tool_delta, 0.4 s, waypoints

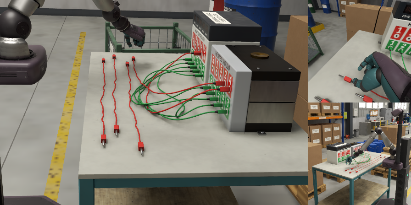R -65 488 2019, -6 85 53, 99 -3 16, 14, tips 15 26 124, 15 67 125, 6 44 74, -10 40 66, -21 39 60. Base. Camera 574, 2 36 93, 100 -5 0

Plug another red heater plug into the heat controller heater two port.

R485498536499506509500t500500500i500499500m500500500r500500500l500500500 B500500500
